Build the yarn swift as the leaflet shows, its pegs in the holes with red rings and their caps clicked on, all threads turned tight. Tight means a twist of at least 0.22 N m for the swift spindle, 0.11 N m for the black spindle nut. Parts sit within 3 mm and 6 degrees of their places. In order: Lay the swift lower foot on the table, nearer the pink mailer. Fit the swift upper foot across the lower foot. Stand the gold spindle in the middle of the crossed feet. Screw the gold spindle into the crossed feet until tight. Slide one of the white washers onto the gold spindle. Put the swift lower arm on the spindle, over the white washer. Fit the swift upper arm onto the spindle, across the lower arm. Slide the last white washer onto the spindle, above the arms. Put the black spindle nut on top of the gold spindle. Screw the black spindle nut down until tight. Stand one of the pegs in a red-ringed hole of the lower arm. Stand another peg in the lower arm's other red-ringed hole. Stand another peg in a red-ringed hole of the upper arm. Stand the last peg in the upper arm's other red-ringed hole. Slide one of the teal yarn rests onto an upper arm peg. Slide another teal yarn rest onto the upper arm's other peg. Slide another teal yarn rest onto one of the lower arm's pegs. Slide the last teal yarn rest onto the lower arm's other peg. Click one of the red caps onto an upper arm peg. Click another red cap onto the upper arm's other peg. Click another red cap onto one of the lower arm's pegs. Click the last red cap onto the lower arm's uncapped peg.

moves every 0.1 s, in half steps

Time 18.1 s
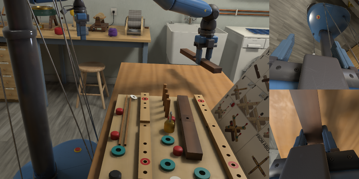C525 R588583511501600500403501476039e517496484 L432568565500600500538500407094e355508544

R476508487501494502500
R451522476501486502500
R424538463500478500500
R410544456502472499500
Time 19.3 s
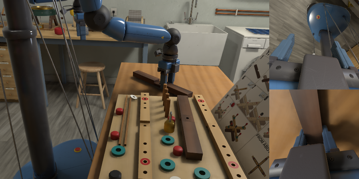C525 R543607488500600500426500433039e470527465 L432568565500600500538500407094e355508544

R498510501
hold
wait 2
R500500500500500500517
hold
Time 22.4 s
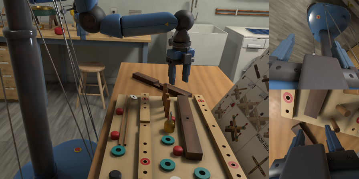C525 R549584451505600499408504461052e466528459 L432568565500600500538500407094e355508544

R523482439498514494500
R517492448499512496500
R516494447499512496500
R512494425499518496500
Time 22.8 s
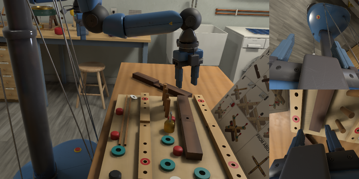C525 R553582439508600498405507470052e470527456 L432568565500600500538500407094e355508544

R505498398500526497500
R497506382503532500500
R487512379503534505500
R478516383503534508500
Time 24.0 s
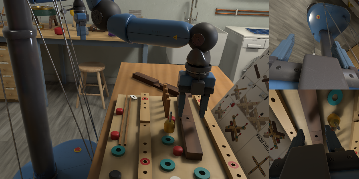C525 R547588396500600500401500511052e481522440 L432568565500600500538500407094e355508544

R501558502
R501558502
R500542500
R500520500
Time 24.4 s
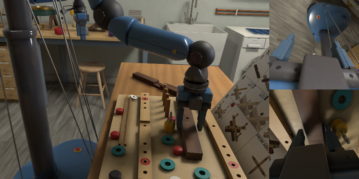C525 R547600397500600500401500511052e482521439 L432568565500600500538500407094e355508544

hold
hold
R498500501500502500460
R500500500500502500460
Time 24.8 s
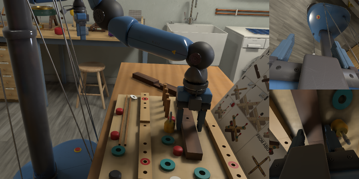C525 R547600397500600500401500512052e482521439 L432568565500600500538500407094e355508544

R500500500500500500460
R500500500500498500460
R500500500500500500490
R500500500500500500490
R500500500500500500490
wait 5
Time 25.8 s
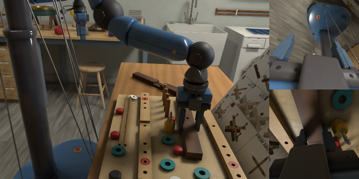C525 R547600397500600500401500511039e482521439 L432568565500600500538500407094e355508544

R500470503500498500500
R500436507500494500500
R500410524500484500500
R499398547501470502500
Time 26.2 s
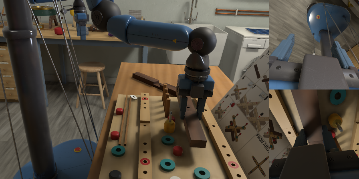C525 R547588399500600500400500505039e479523442 L432568565500600500538500407094e355508544

R502412578501450502500
R501440598501434502500
R501470590500440500500
R502490572502452499500
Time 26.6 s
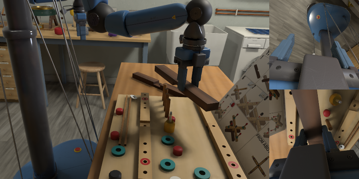C525 R547573417500600499407500463039e475525450 L432568565500600500538500407094e355508544

R501500556503462500500
R500504554501464502500
R502508578500448500500
R501514605502430499500
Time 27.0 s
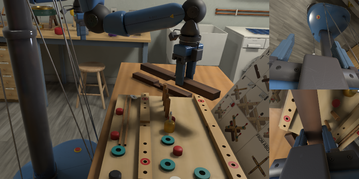C525 R547575432500600500425500434039e471527454 L432568565500600500538500407094e355508544

R500520620501422502500
R501526625501418502500
R501530622503418500500
R501534622503418500500
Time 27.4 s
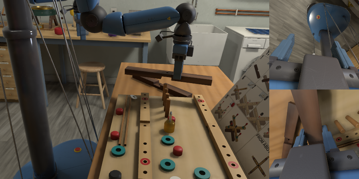C525 R547580459500600500478500402039e468527459 L432568565500600500538500407094e355508544

R503538621502418499500
R502538619500420500500
R501538618501422502500
R502538612501426502500
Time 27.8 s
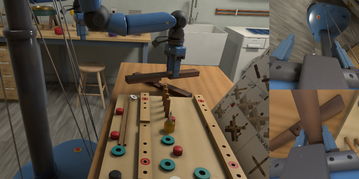C525 R547588482500600499533499405039e470527464 L432568565500600500538500407094e355508544

R501530588502442499500
R502518558502462499500
R501508529501482502500
hold
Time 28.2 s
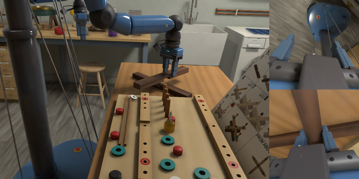C525 R547594500500600500567500425039e474526469 L432568565500600500538500407094e355508544

R499500498500500500500
hold
R498500501498500501500
R494508509496500505500
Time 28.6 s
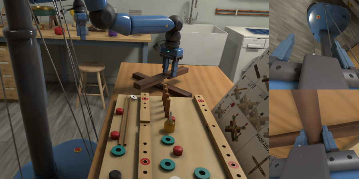C525 R547595500500600500567500426039e474526469 L432568565500600500538500407094e355508544

R490518517495500506500
R490522520495500506500
R489520515495500506500
R493516507
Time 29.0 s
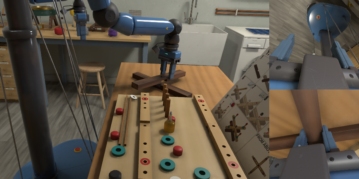C525 R545599503495600496567500426039e477524471 L432568565500600500538500407094e355508544

R500512503498500501500
R499506498
R498502497
R498500497502500499500
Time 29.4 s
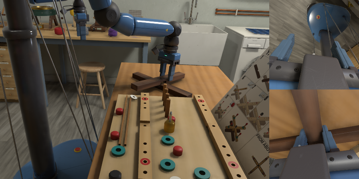C525 R544602503495600495567500426039e478524472 L432568565500600500538500407094e355508544

R496496498504500495500
R496496498507500490500
R498498497512500489500
R498502497517500500500
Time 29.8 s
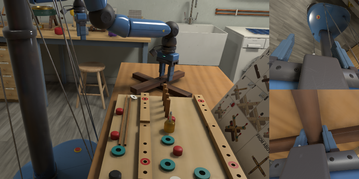C525 R544601503500600500567500426039e472526469 L432568565500600500538500407094e355508544

R499506498518500512500
R502508499510500510500
R501508502
R498508501
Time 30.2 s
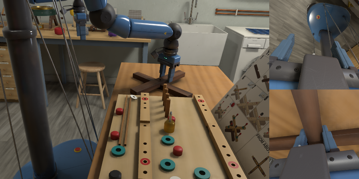C525 R544602502496600508566509426039e474526468 L432568565500600500538500407094e355508544

R499508498
R500508497503500500500
R502510496499500498500
R502512496493500493500
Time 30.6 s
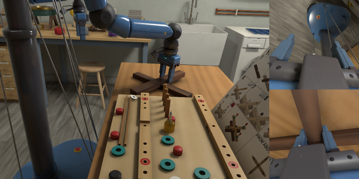C525 R544602502497600508566508426039e474526468 L432568565500600500538500407094e355508544

R503514498487500489500
R502514499491500491500
R500516500
R500520500
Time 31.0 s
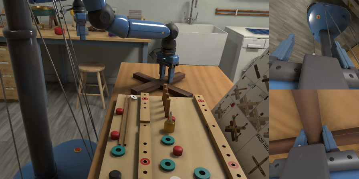C525 R544603502502600502567500425039e473526469 L432568565500600500538500407094e355508544

R499524498
R499524498
hold
hold
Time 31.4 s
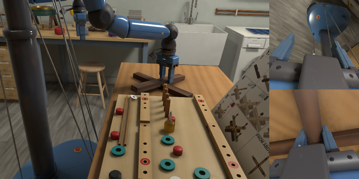C525 R545604502503600502567500425039e473526469 L432568565500600500538500407094e355508544

R498506497
R498492497
R499472498
R500450500
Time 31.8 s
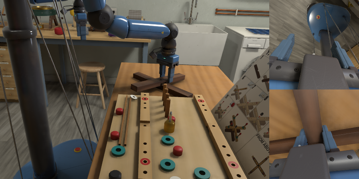C525 R544603502503600502567500425039e472526468 L433568565500600500538500407094e355508544

R497428500
R498416501
R501432504
R503460505 L500500500
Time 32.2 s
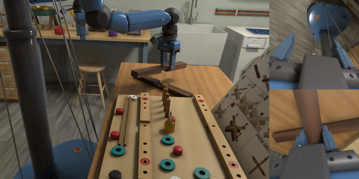C525 R544586503503600502567500425039e470527468 L432568565500600500538500407094e355508544

R505496504
R502522503
R500520503
hold
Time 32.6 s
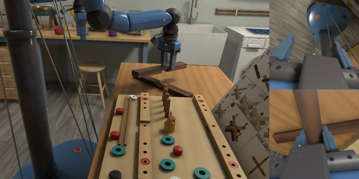C525 R545588503503600502567500425039e471526468 L432568565500600500538500407094e355508544

hold
R499498498
hold
hold
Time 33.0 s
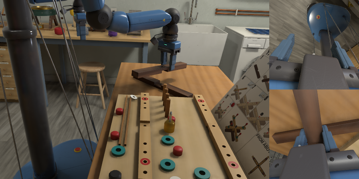C525 R545588503503600502567500425039e471526468 L432568565500600500538500407094e355508544

hold
R499500498
hold
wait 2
R500498500 B499497500
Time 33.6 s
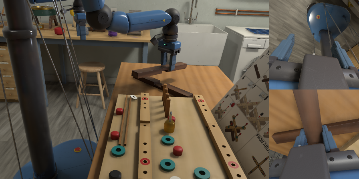C525 R545588503503600502567500425039e471526468 L432568565500600500538500407094e355508544

B496490500
B494482500
B494481500
B496488500
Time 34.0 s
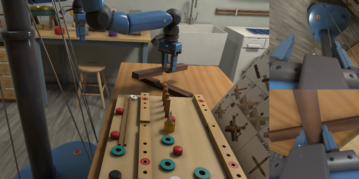C525 R545588497503600502567500425039e471526462 L433568559500600500538500407094e356508538

hold
hold
hold
hold
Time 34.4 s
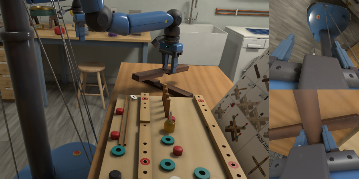C525 R545588495503600502567500425039e471526460 L433568557500600500538500407094e355508537

hold
hold
hold
hold
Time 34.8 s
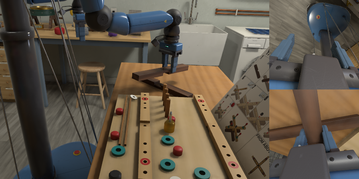C525 R545588495503600503567500425039e471526461 L433568557500600500538500407094e355508537

hold
R503514515
R506528523
R508528521
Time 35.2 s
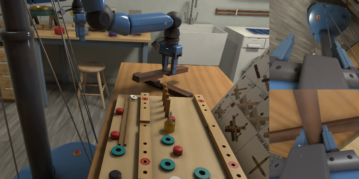C525 R546591498502600502566500425039e473526462 L433568558500600500538500407094e355508537

R508524514500498500500
R505514507
R501502502
hold
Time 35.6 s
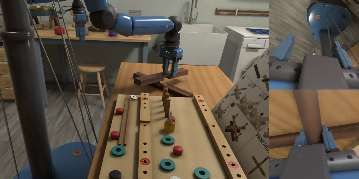C525 R547595500503600502567500426039e475525463 L433568557500600500538500407094e355508537

hold
hold
hold
R495510506498502501500
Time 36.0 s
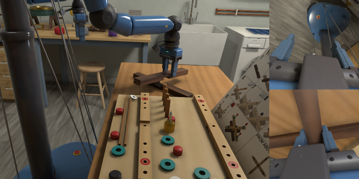C525 R547595500503600502567500426039e475525463 L433568558500600500538500407094e355508537

R492520513
R492522516498500501500
R490518514
R494516509
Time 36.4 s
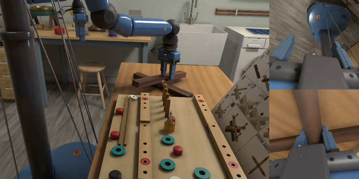C525 R546599503502600501567500425039e476525465 L433568557500600500538500407094e355508537

R497514502
R499506498
R498500497
R498498497502500499500
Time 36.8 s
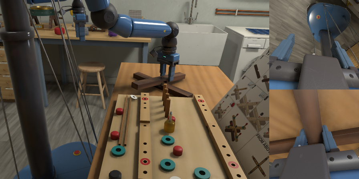C525 R545602503502600501567500425039e476525465 L433568557500600500538500407094e355508537

R496498498503500498500
R496498498507500493500
R498496497512502489500
R498500497516502498500
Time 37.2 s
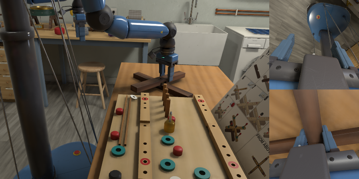C525 R544602503507599507566501425039e471526462 L433568557500600500538500407094e355508537

R499506498519500509500
R502508499511500509500
R502508499
R502504499
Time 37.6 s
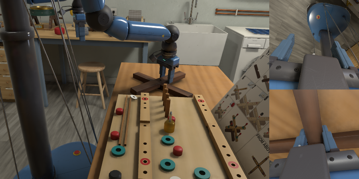C525 R544603502503599516566510425039e472526461 L433568557500600500538500407094e355508537

R500502497
R502498496497500500500
R502498496495500496500
R502502499490500493500
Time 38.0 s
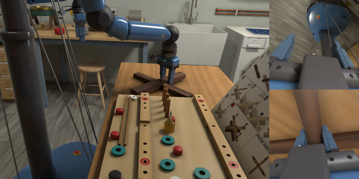C525 R545604502504599515566509425039e472526461 L433568557500600500538500407094e355508537

R502504499487500489500
R500506500491498491500
R500510500496500498500
R498510501
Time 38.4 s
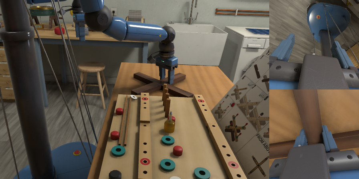C525 R545606502510599508566500425039e471526462 L433568557500600500538500407094e355508537

R500508500
R500504500
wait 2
R500502500502500499517
hold
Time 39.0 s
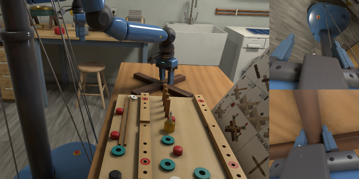C525 R545607502509599508566500425039e472526462 L433568557500600500538500407094e355508537

hold
hold
hold
hold
hold
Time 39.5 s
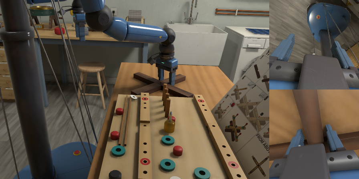C525 R545607502509599508566500425056e471526462 L433568557500600500538500407094e355508537

hold
R499474498
R497444490
R496424466498502501500
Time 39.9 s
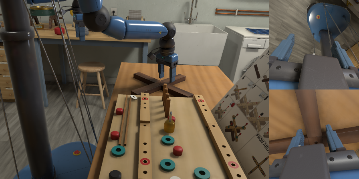C525 R545599500510599508566500425056e469527460 L433568557500600500538500407094e355508537

R491416440497504502500
R488426415498506504500
R485444397498508504500
R484460388498508504500
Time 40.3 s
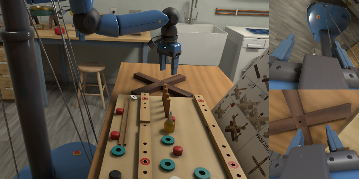C525 R542584480508599507562500422056e462528455 L433568557500600500538500407094e355508537

R485472383498508504494
R484480381496508505500
R483486380496510505500
R484492378495510503500
